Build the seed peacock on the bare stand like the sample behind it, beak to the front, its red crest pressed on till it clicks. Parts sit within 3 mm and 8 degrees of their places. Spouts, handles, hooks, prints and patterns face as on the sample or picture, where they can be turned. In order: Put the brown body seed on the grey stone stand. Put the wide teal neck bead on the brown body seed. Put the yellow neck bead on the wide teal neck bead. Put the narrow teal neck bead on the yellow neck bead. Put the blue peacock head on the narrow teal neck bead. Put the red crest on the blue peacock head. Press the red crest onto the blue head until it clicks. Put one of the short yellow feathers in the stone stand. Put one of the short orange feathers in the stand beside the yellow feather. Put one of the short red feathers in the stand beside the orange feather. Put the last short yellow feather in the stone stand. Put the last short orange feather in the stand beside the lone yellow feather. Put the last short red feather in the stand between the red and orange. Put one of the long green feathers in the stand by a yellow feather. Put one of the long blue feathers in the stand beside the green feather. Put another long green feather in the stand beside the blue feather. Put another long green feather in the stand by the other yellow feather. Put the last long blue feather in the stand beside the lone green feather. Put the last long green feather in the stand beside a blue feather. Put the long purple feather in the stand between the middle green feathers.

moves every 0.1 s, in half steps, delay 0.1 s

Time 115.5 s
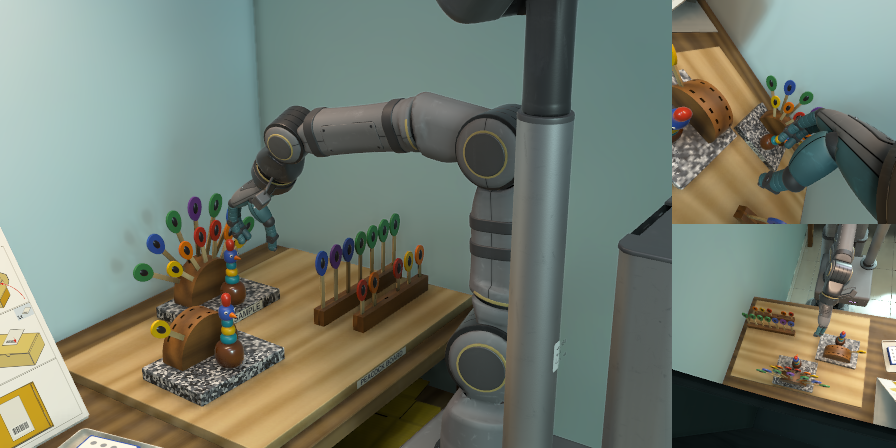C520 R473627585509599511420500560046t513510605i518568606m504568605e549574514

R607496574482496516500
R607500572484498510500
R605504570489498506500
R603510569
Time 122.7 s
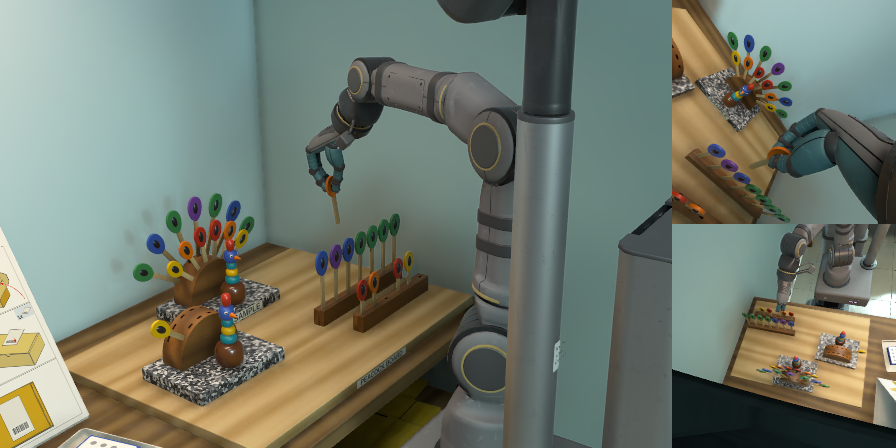C520 R490614601514597519420500560003t512532605i518548604m503547604e552574516

R416504407509502493500
R416510407509502493500
R416516409509502493500
R414520411509502491500
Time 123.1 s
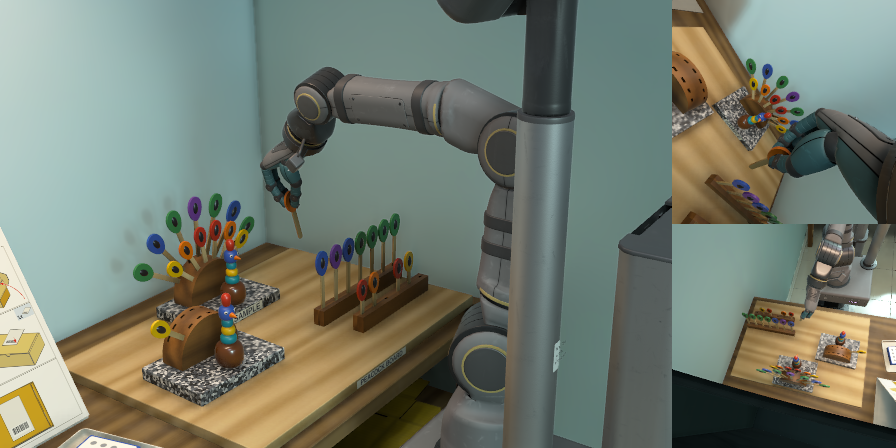C520 R473616582520595526421500561003t512532605i518548604m503547604e552574514

R414524413509502493500
R413530415509500493500
R413536419509500493500
R410540422509500491500
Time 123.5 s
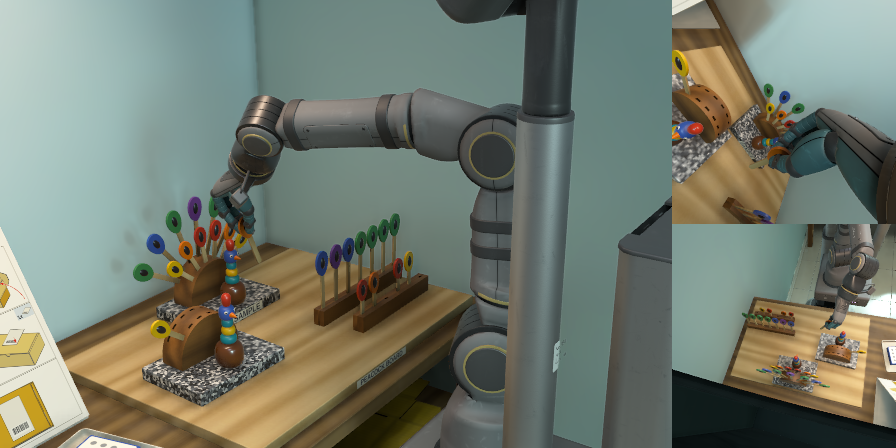C520 R456622567525592531421500561003t512532605i518548604m503547604e543574514

R409546428511502494500
R410550435511502494500
R417552444509500493500
R428548455507500495500e419524490
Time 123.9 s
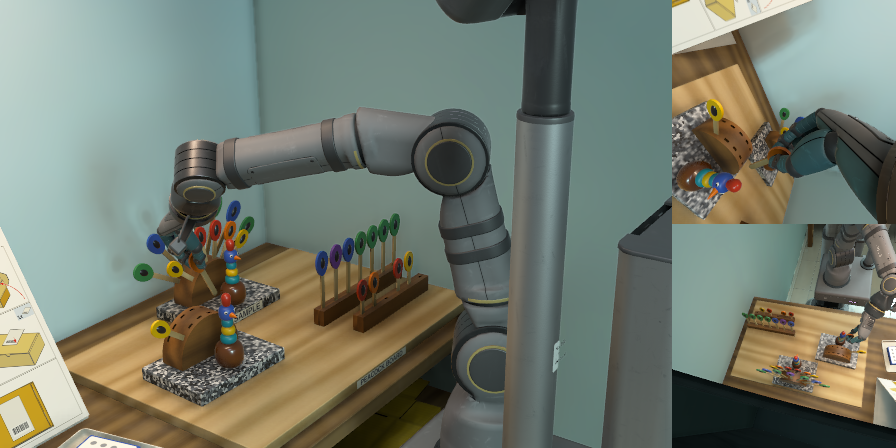C520 R442630556529588537422500562003t512532605i518548604m503547604e528577515

R446538470505500497500
R464524481504500499500
R483512491
hold
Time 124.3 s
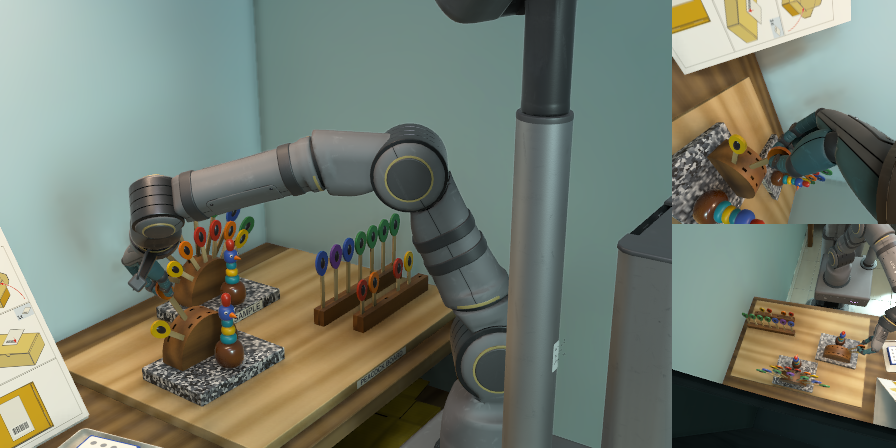C520 R434635551531587539422500562003t512532605i518548604m503547604e519580513

hold
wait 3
R501498504
R501498506
hold
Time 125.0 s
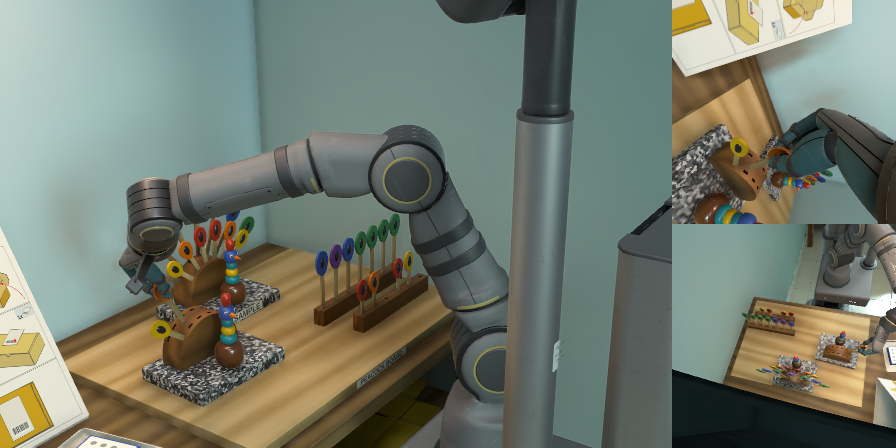C520 R434635552531587539422500562003t512532605i518548604m503547604e519580513

hold
R502500502
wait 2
R502500500500500498500
R504504499500498498500
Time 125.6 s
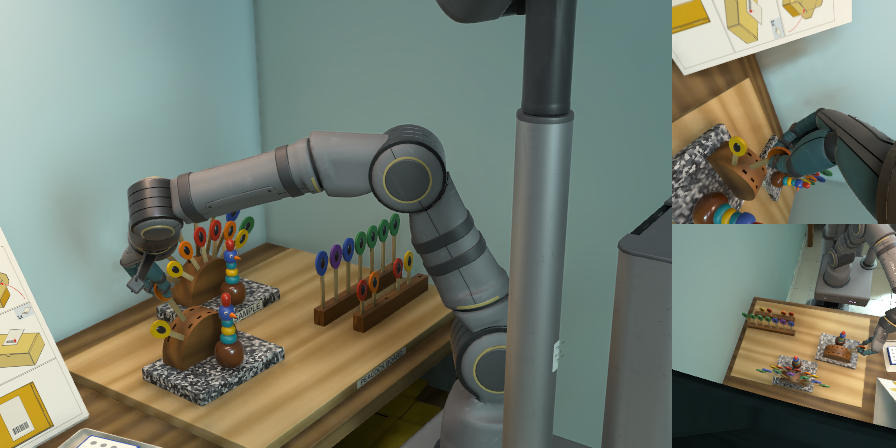C520 R434635552531587539422500562003t512532605i518548604m503547604e519580513

R507506497
R509508495500496498500
R508506497
R506506501
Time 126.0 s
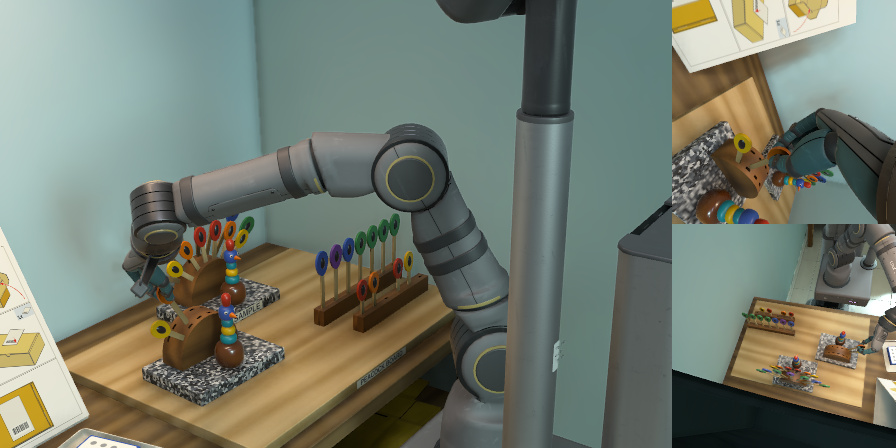C520 R435637551531586540420501561003t512532605i518548604m503547604e520579513

hold
R501504504
R501504506
hold
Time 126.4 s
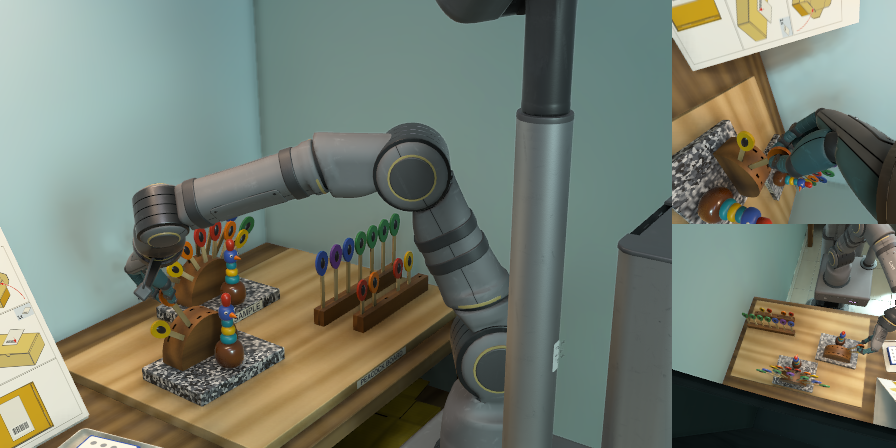C520 R436637551531586540420501561003t512532605i518548604m503547604e520579513

R501502506
R503502505
R503504505
R503504505
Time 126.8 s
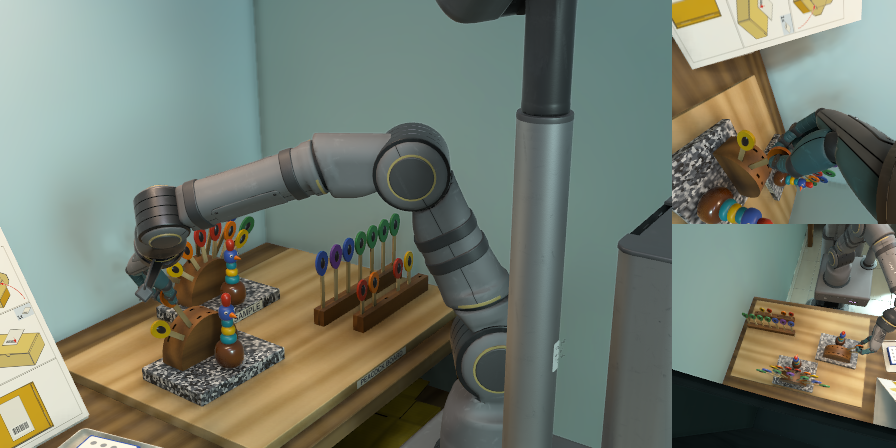C520 R436638552531586540420501561003t512532605i518548604m503547604e520579513

R501506504
R503506505
R503508507
R503510507
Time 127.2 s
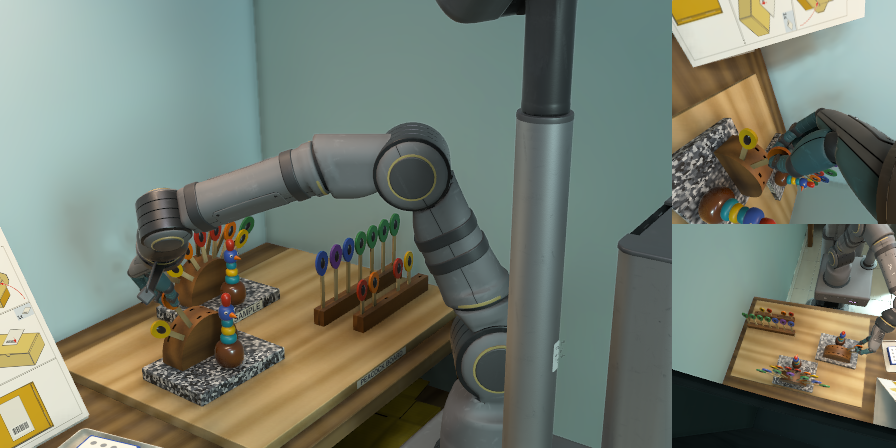C520 R437639552531586540420501561003t512532605i518548604m503547604e520579513

R503512507
R503512507
R503510508
R503508507
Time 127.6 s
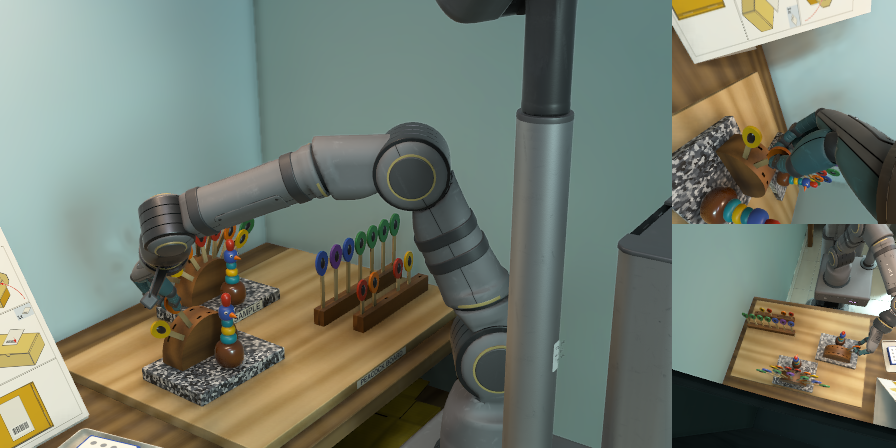C520 R437642554531586540420501561003t512532605i518548604m503547604e520579514

R503506507
hold
hold
hold
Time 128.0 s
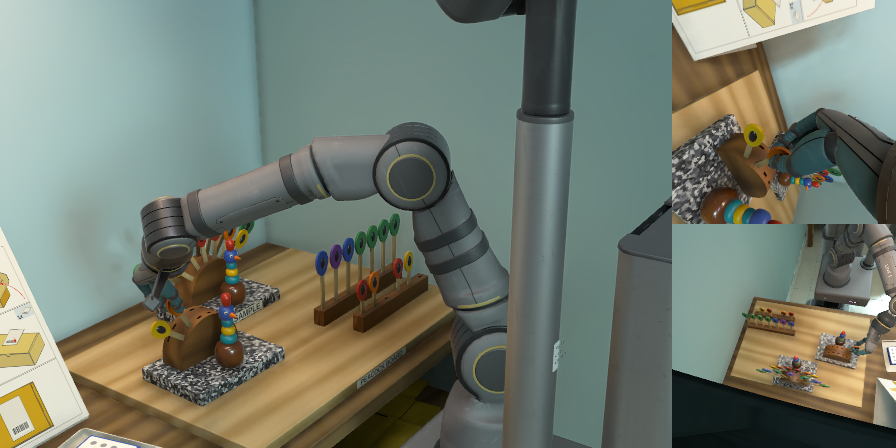C520 R437642554531586540420501561003t512532605i518548604m503547604e520579514

Rt500504499i500498499m500498499
Rt500501500i500499500m500499500
R500498500t500499500i500501500m500501500
Rt500499500i500502500m500502500
Rt500498500i500503500m500503500
R500500502t500497500i500503500m500503500
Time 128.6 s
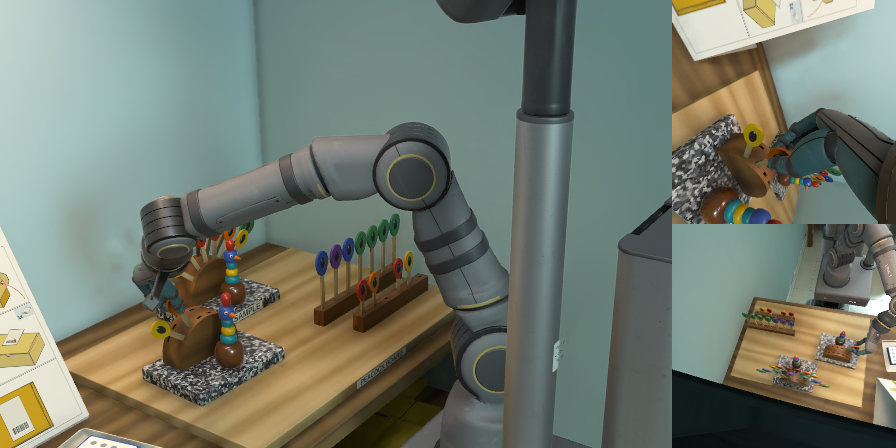C520 R437642554531586540420501561007t512530605i518550605m503550604e520579514

Rt500490500i500508501m500509501
Rt500486499i500514500m500514501
Rt500483499i500518500m500516501
Ri500512500
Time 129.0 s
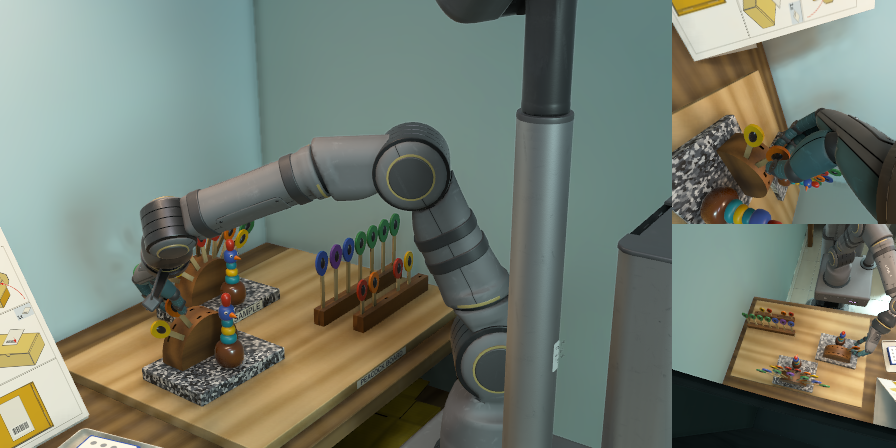C520 R437642554531586540420501561027t512520605i518560605m503560605e520579514

Rt500492500
Ri500501500
hold
Rm501501500
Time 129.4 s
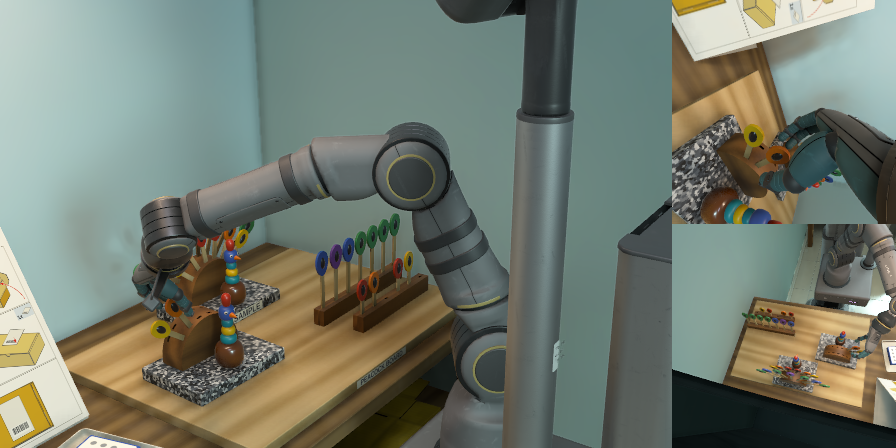C520 R437642554531586540420501561047t512510605i518569605m504569605e520579514

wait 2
R500498502
hold
R500496500
R498492498
R495484493
R492474489
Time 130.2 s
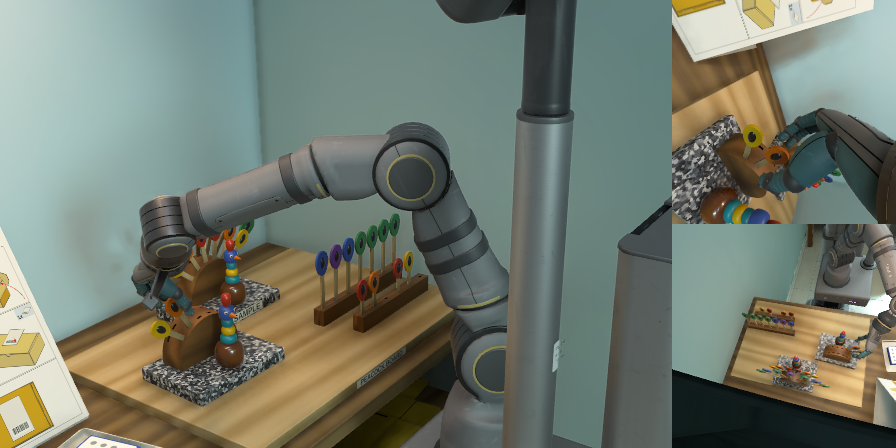C520 R437641553531586540420501561047t512510605i518569605m504569605e520579514

R491466491
R498462500498500502500
R509466520493500507500
R528472544486500510500
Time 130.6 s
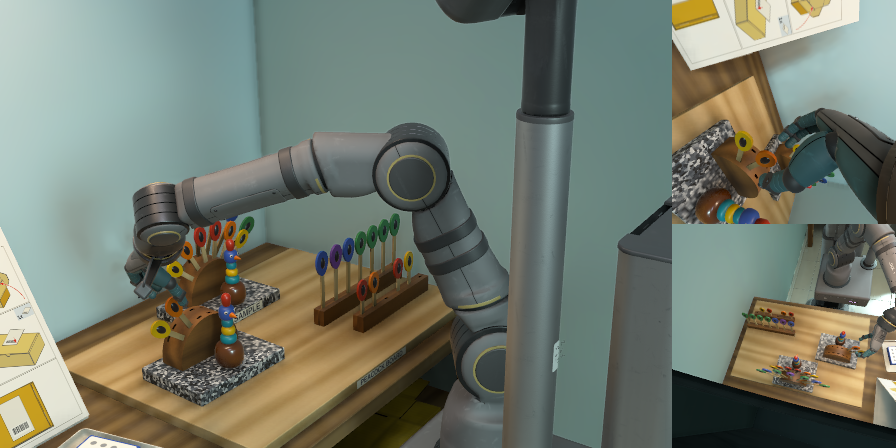C520 R436634553530587539420501560047t512510605i518569605m504569605e522579514

R547480567480498513500
R566486586475498517500
R579490594473500520500
R589492594473500520500
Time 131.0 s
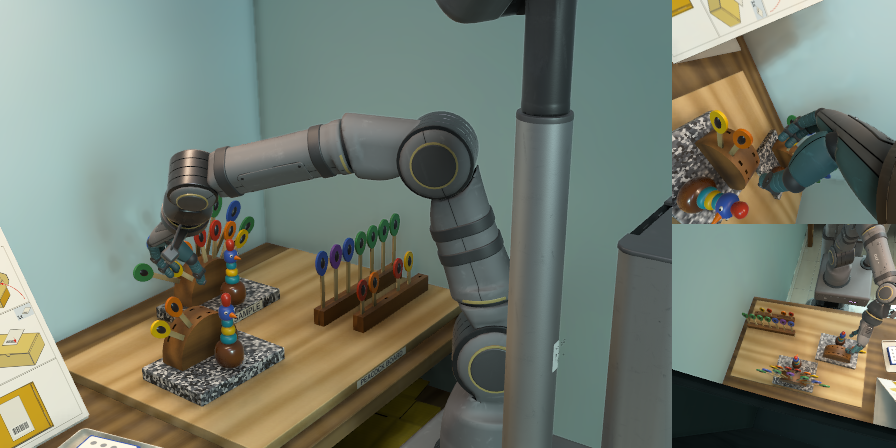C520 R447632566520594526420501560047t512510605i518569605m504569605e533575516

R597492587473500520500
R601494581473498520500
R606494576473498520500
R609496570473498520500
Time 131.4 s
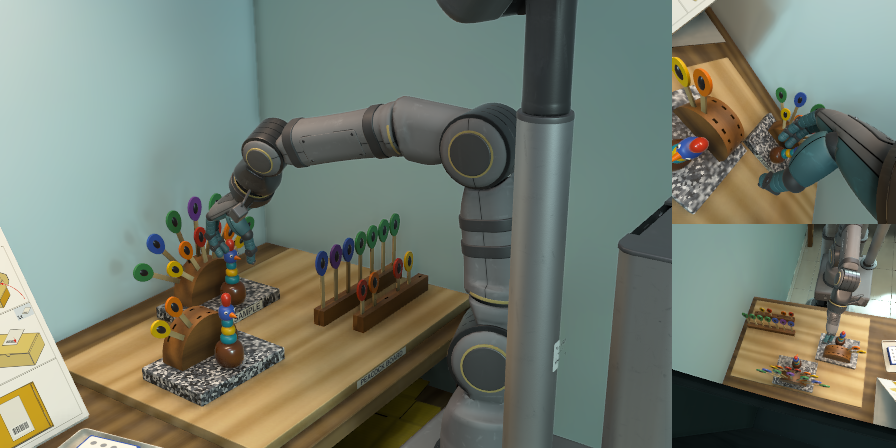C520 R463631579509599511419500559047t512510605i518569605m504569605e546574515

R612498565473500520500
R612502561473500518500
R612504561475498517500
R613508559482498514500
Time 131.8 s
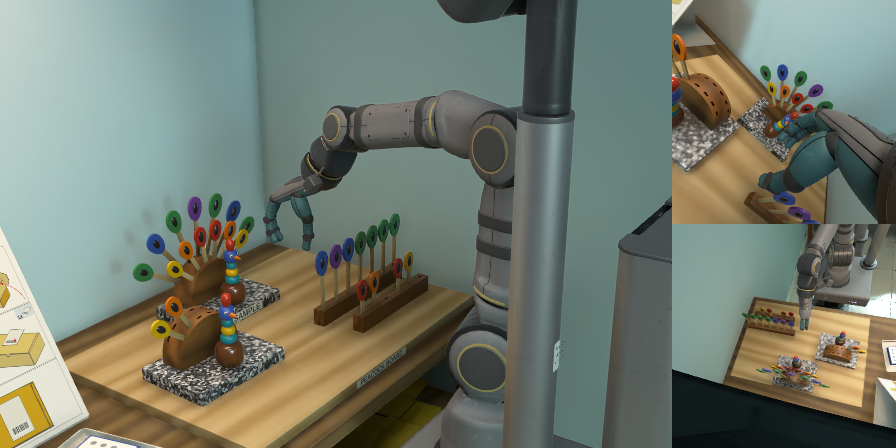C520 R486631592494600492419500559047t512510605i518569605m504569605e551574516

R611512558487498508500
R609516560
R602524563496500501500
R595532568
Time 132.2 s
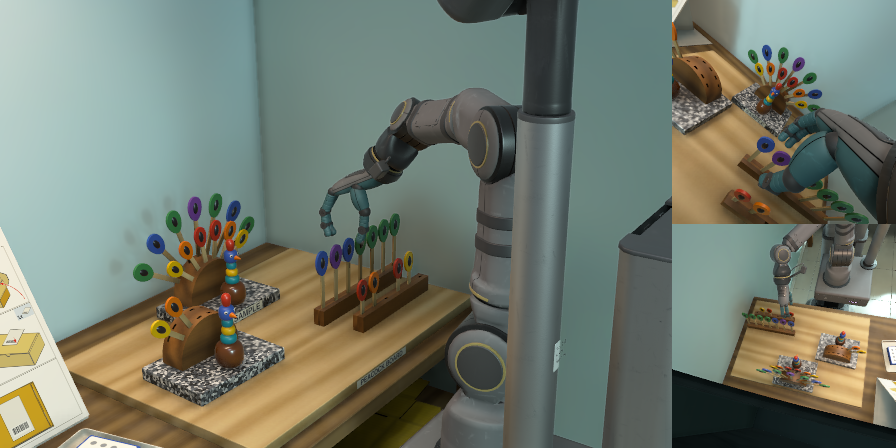C520 R504633601490599486419500558047t512510605i518569605m504569605e546574520

R585540571
R569542569
R550538560e445530571
R532530545e464526555
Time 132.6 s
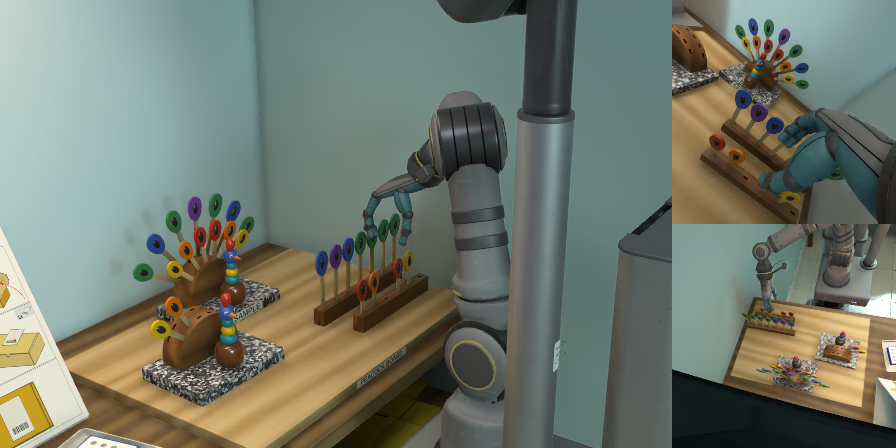C520 R520641614490598486419500559047t512510605i518569605m504569605e534578533

R516520529e479518535
hold
hold
hold
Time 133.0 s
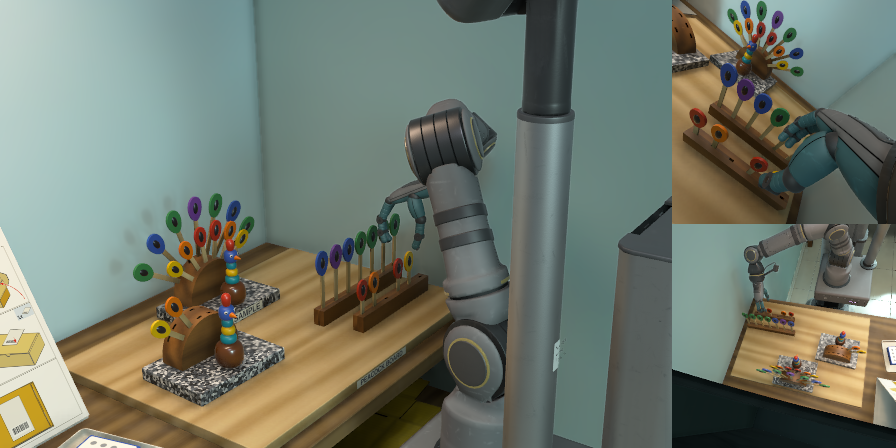C520 R523644618490598486419500559047t512510605i518569605m504569605e532581538

hold
hold
hold
R498500498
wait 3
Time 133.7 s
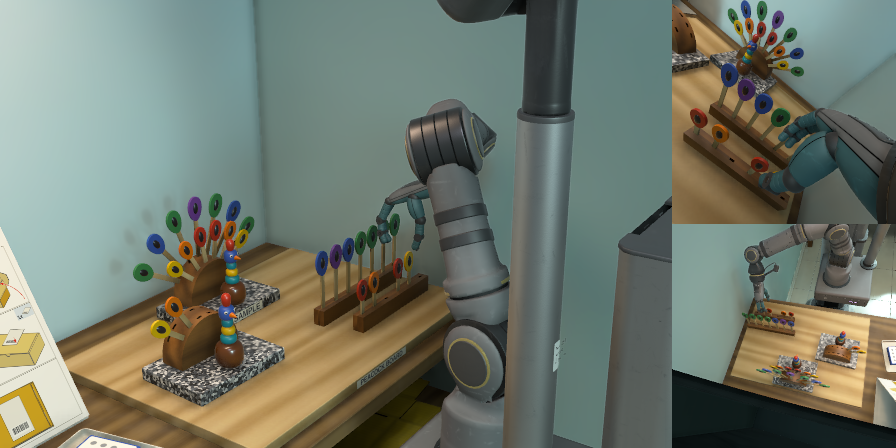C520 R522644617490598486419500559047t512510605i518569605m504569605e532580537

R500506502t500503500i500498500m500498500
R498514500t500508500i500492500m500493500
R498526500t500512500i500488500m500488500
R496536497t500511500i500489500m500489500
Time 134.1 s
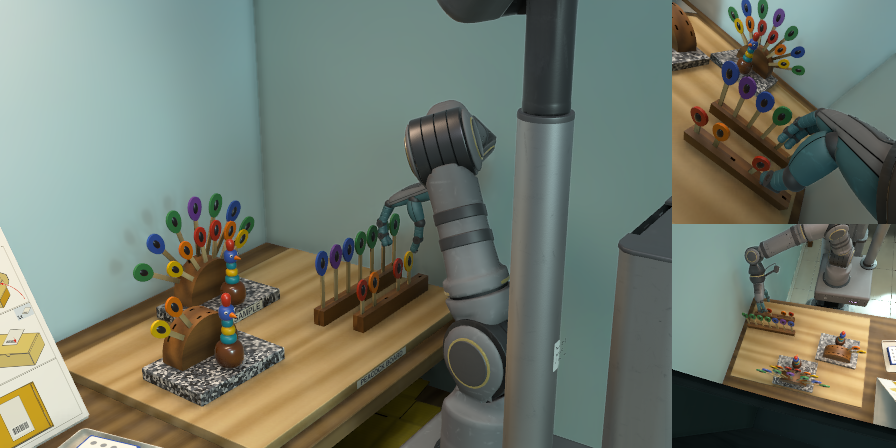C520 R522646617490599486419500559034t512516605i518562605m504563605e532581538

R497542495t501504499i500498500m500499500
R497542495t501500500i500499500m500499500
R497534495t500499500
R496524497t500504500i500496500m500497500
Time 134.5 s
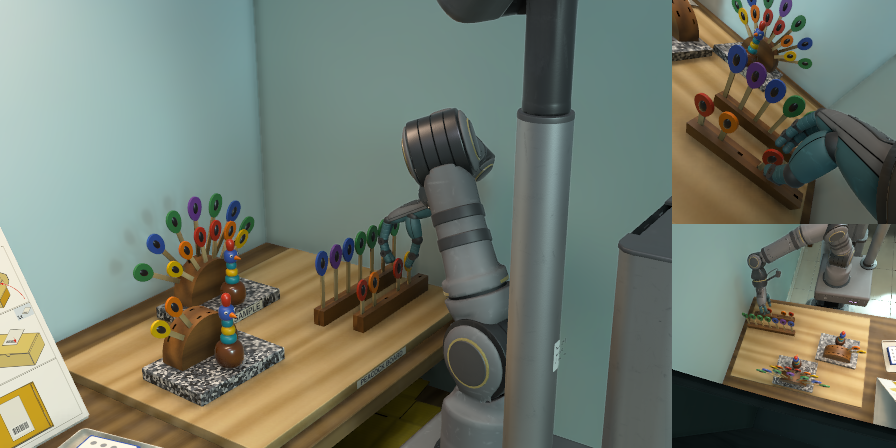C520 R522653616490598486419500559026t513520604i518558605m504559605e531582539

Rt500501500i500498500m500498500
Rt500502500i500499500m500499500
Rt500506499i500497499m500498500
Rt500501500i500499500m499500500
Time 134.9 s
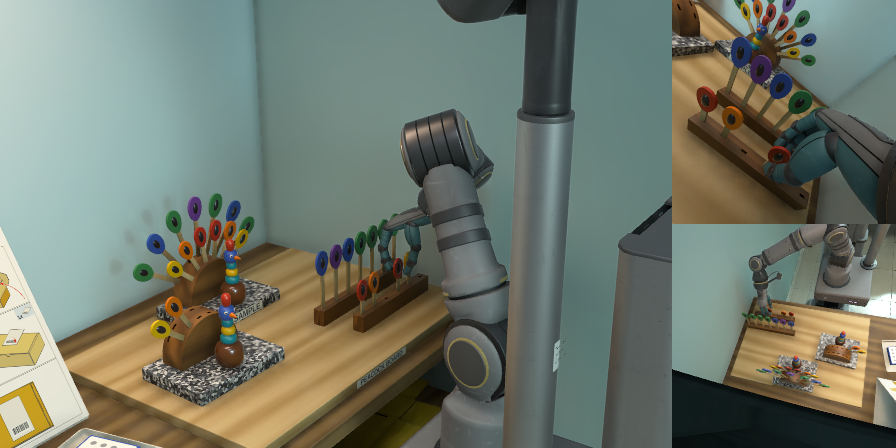C520 R522655616490598486419500559021t513523604i518555605m504557605e531582539

Rt500504499i500497499m500498499
Rt500503500i500498500m500497500
Rt499504500i501497500m500496499
hold
Rt500504500i500497500m500496499
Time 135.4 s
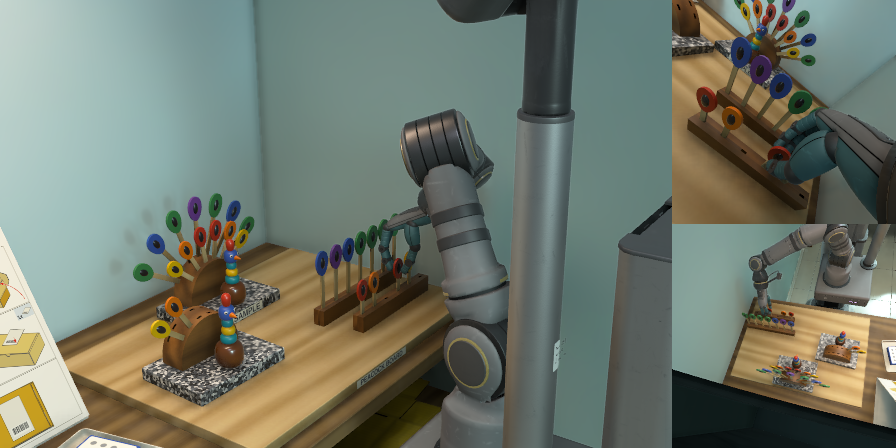C520 R522655616490598486419500559013t513527604i518552605m504553604e531582539

Rt500504500i500497500
Rt501504500i500497500m500497500
Rt501505499i500496499m500496499
Rt501505499i499495498
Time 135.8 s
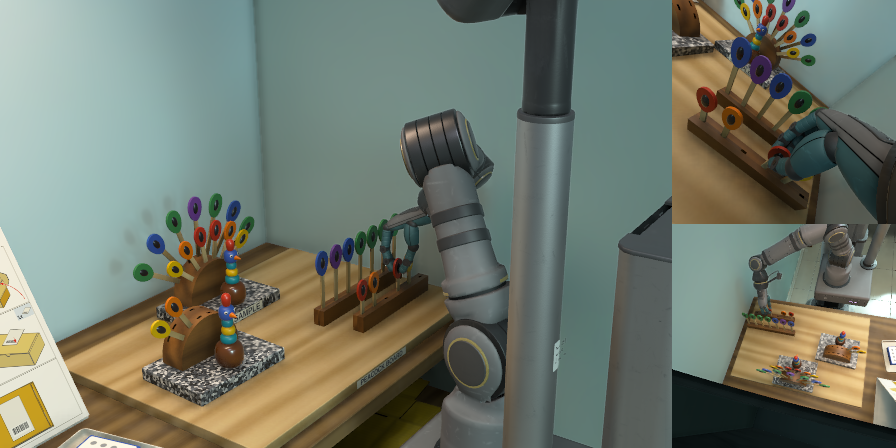C520 R522655616490598486419500559006t513531604i519549605m504550604e531582539

Rt500506499i499495498m500496499
Ri499495498m500496498
Rt500507498m500496498
Rt500509497m500495497
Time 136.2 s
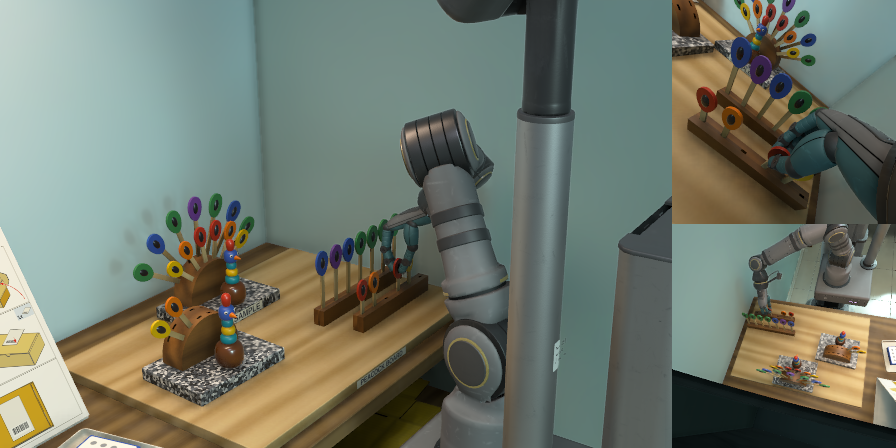C520 R522655616490598486419500559004t513531605i518548604m503548603e531582539

hold
Rt499509497m501495498
hold
R500494500
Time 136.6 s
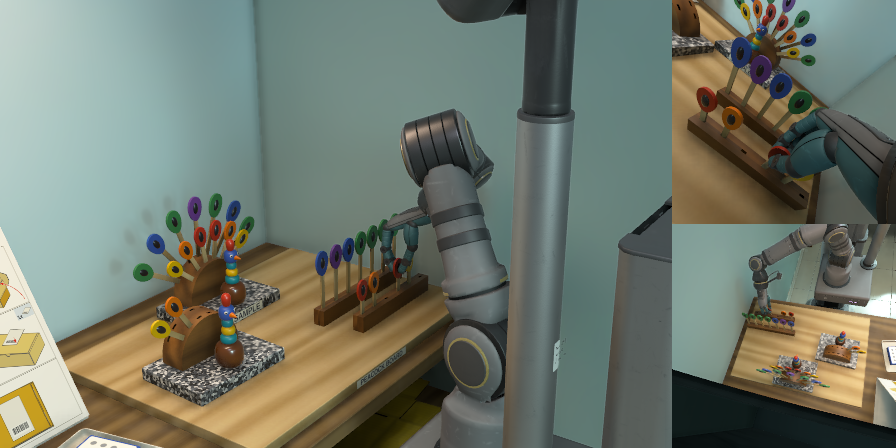C520 R522655616490598486419500559003t513532604i518548604m503547603e531582539

R500488500
R500476502
R498466502
R498456500
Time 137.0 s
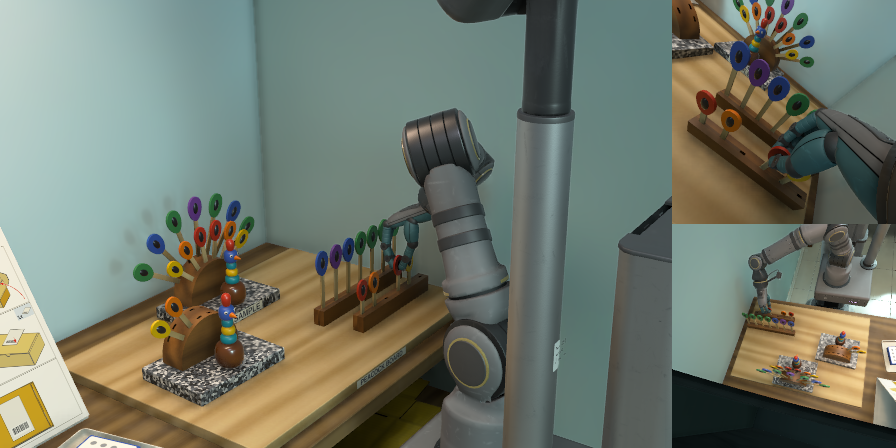C520 R522651616490598486419500559003t513532604i518548604m504548603e531581538

R496448497
R489440492
R478434485502500500500
R460430472502500498500
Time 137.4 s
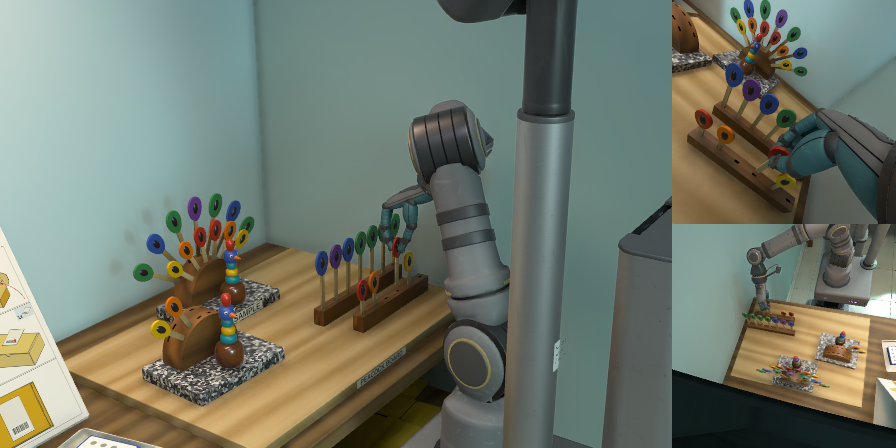C520 R520642615490599486419500559003t513532604i518548604m504548603e534578533

R443428459505500497500
R429432447505502497500
R422438440505502497500
R416448435
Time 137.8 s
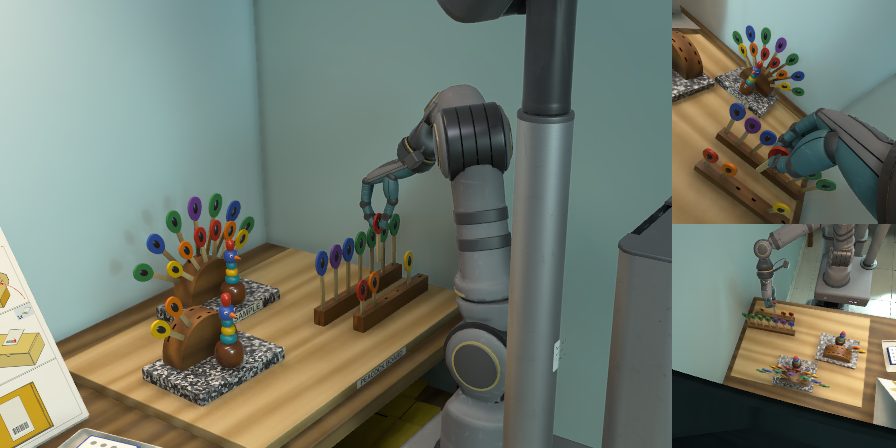C520 R508628606492599489419500559003t513532604i518548604m504548603e544574521

R411458433505502497500
R407470430
R405480428505502497500
R406490426505500497500
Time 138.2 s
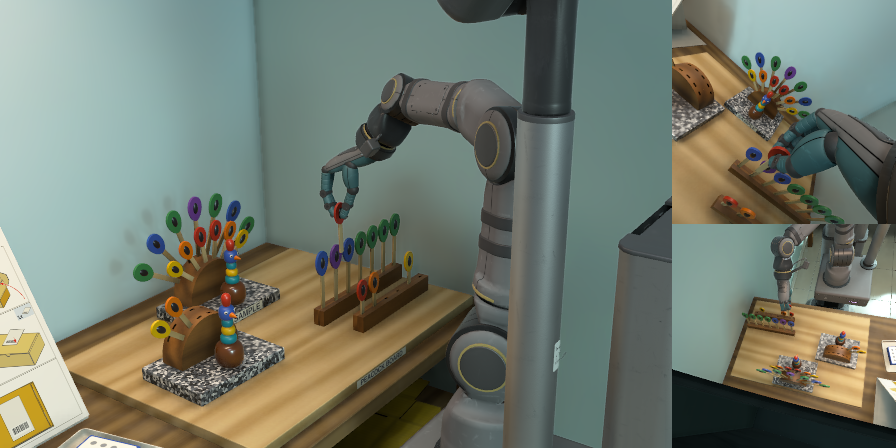C520 R493622595494599492420500560003t513532604i518548604m504548603e553574515

R403498427505502497500
R403506427504502499500
R401512429504502499500
R403518431505502497500
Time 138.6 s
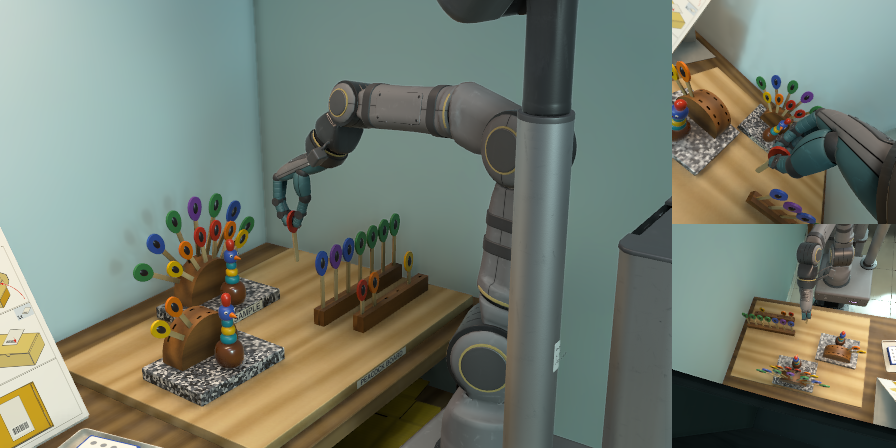C520 R475622582496600495421500561003t513532604i518548604m504548603e553574514

R401522433
R400524435503502496500
R402526439504500499500
R409526444504500499500
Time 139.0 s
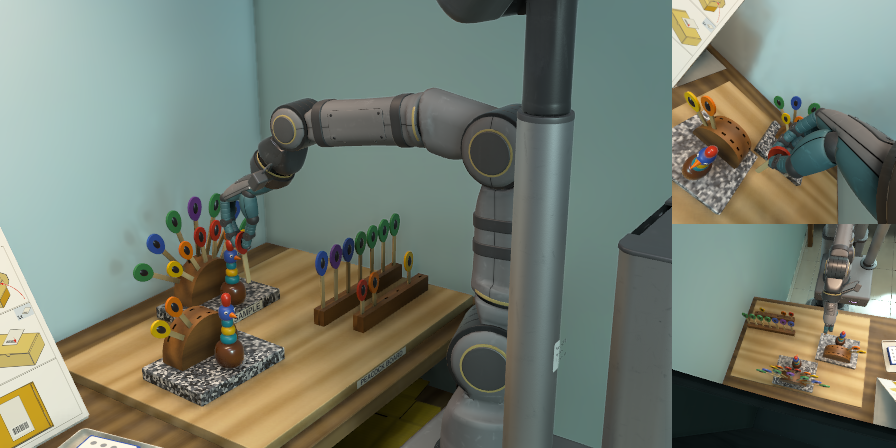C520 R456626569499600497421501562003t513532604i518548604m504548603e544574515

R422524454504502499500
R442518465
R461512478
R479506489
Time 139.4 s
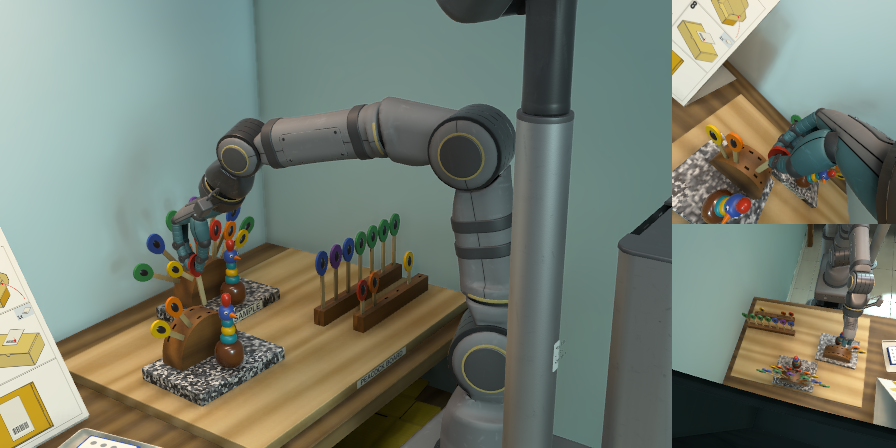C520 R443630561500600500422500562003t513532604i518548604m504548603e536575516

hold
hold
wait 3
R501500504
R503500507
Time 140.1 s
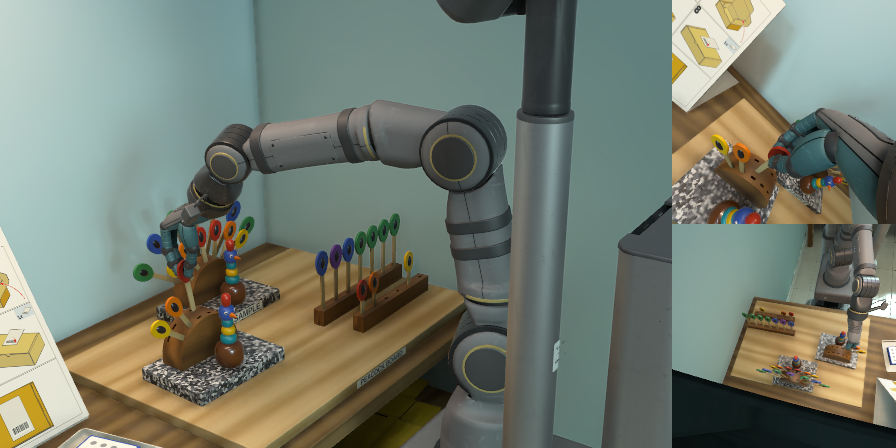C520 R441631560500600500422500562003t513532604i518548604m504548603e535575516

R501500504500500498500
R502498502
hold
hold
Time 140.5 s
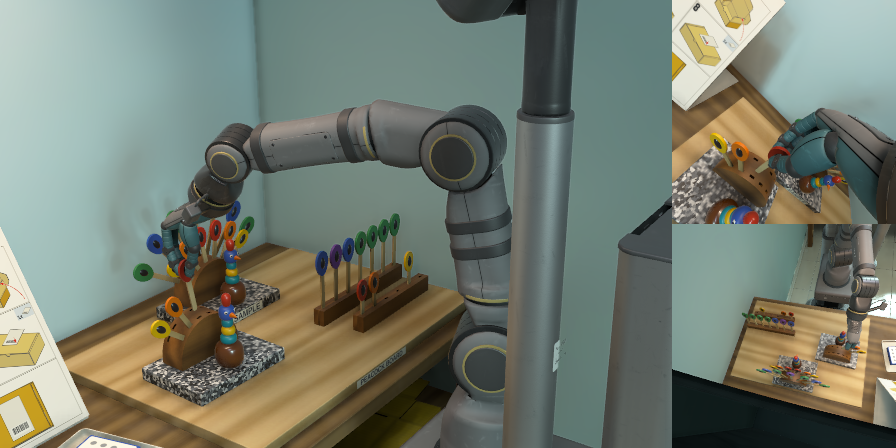C520 R441631561500600500422500562003t513532604i518548604m504548603e535575517

R500500502
R502502500498498500500
R504504499498496498500
R507506497497494495500
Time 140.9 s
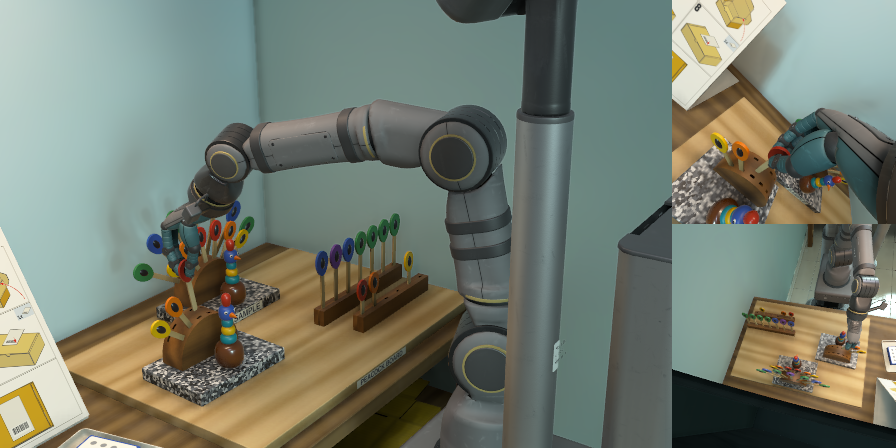C520 R442631560501600499421501561003t513532604i518548604m504548603e535575517

R505506497
R504506499
R502506500
R502506502
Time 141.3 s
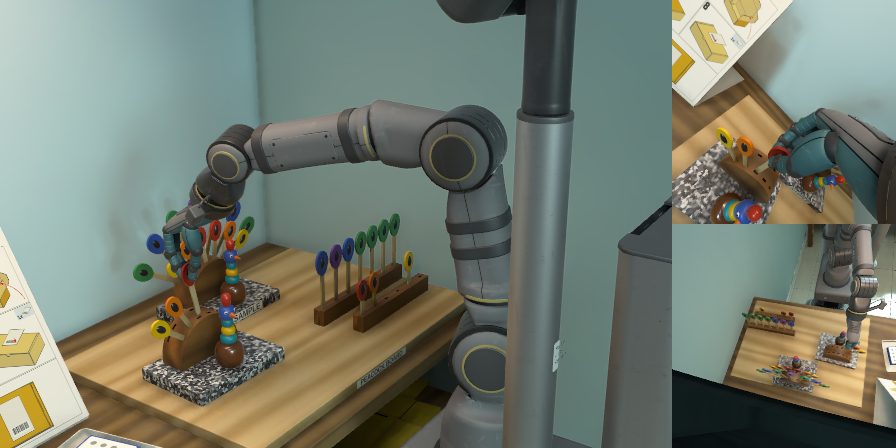C520 R443632560502600499420503560003t513532604i518548604m504548603e536575517

R499506504
R499504504
R499504504
R500504502
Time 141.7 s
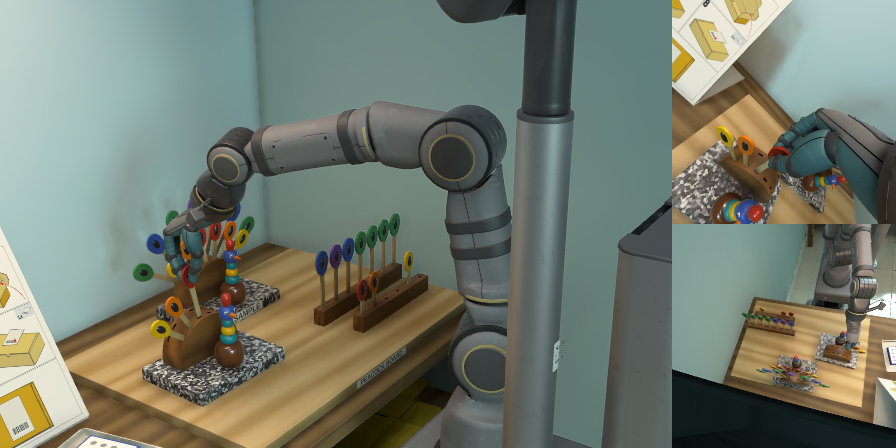C520 R442633560502600498420503560003t513532604i518548604m504548603e535575517

R502504502
R502504502
R502504502
R500508502
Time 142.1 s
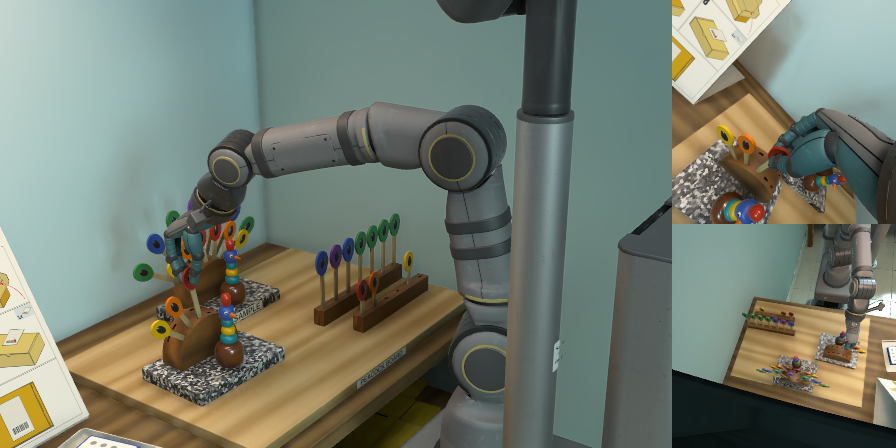C520 R443634560502600498420503560003t513532604i518548604m504548603e535575517

R500510502
R499512504
R501510504
R501512504
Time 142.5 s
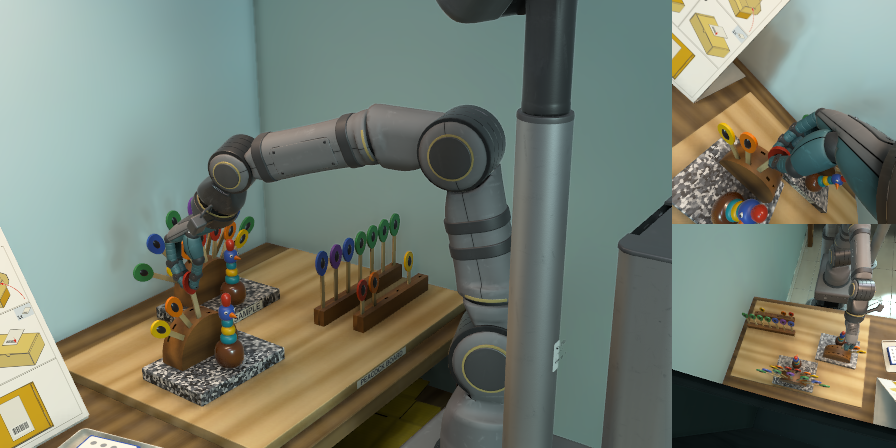C520 R443636561503600498420503560003t513532604i518548604m504548603e535575517

R501512504
R499512504
R499508504
R500506502
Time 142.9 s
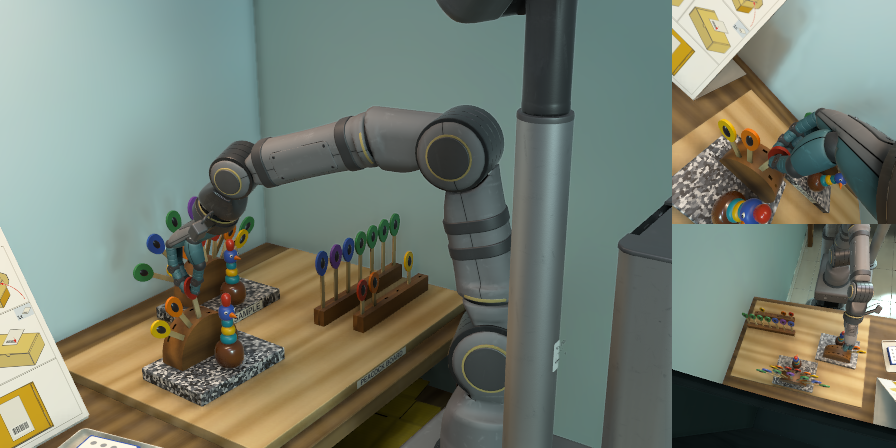C520 R443638561503600498420503560003t513532604i518548604m504548603e534575517

R502502502
hold
R500500502
hold
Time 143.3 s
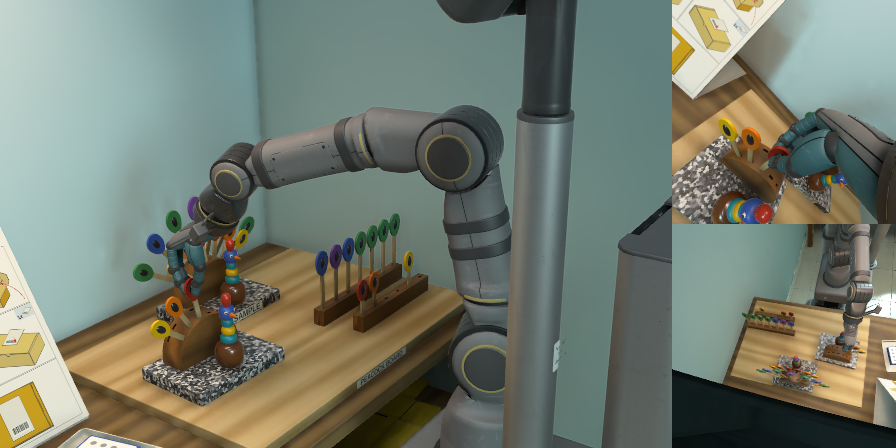C520 R443638561502600498420503560003t513532604i518548604m504547603e534575517

hold
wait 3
Rt500505498i500497499m500496498
R502498502t500501500i500499500m500499500
Rt500499500i500501500m500501500
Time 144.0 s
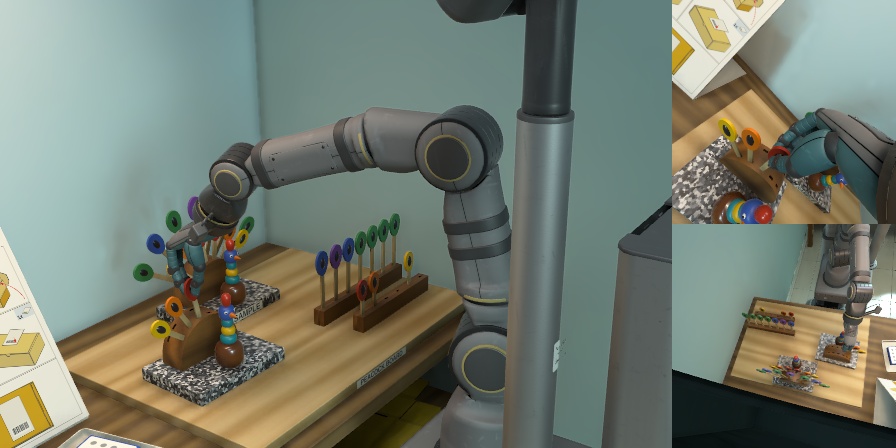C520 R443638561503600498420503560004t513531605i518548604m504547603e534575517

Rt500499500i500502500m500502500
Rt500499500i500502500m500502500
Rt500498500i500503500m500503500
Rt500492500i500507501m500507501
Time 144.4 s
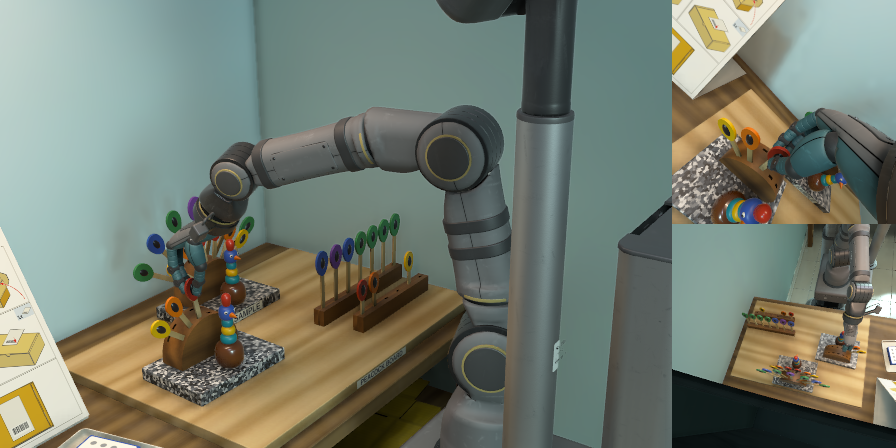C520 R443638561502600498420503560009t513529605i518551604m504551604e534575517

Rt500487500i500513501m500513501
Rt500483500i500517501m500517501
Rt500486500
Ri500507500
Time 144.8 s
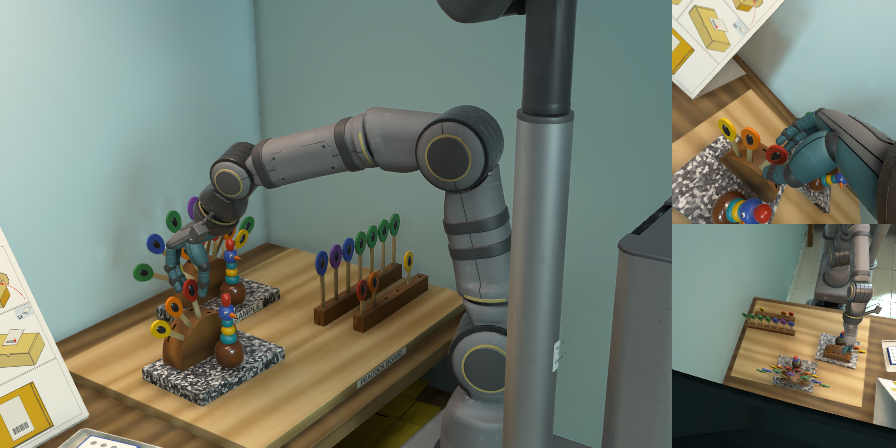C520 R443638561502600498420503560040t513514605i518566606m504566605e534575517

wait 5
R500498502
hold
R500496502
R500492500
